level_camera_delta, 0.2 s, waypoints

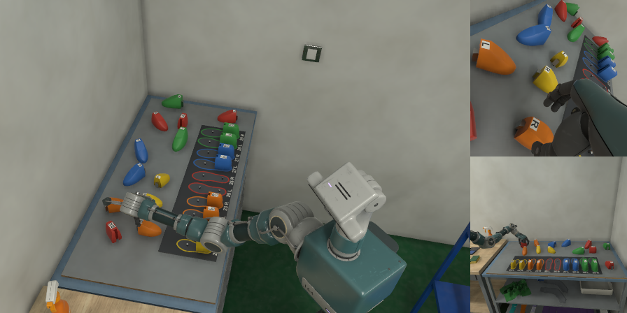R -274 1412 1145, 0 100 0, 13 -1 99, 56, tips 15 11 124, 24 82 125, 6 82 125, -10 40 66, -21 39 60. Base. Camera 1519, 5 68 73, 100 -7 0

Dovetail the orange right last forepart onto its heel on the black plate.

R502521500499499499501t500500500i500500500m500500500r500500500l500500500 B500500500
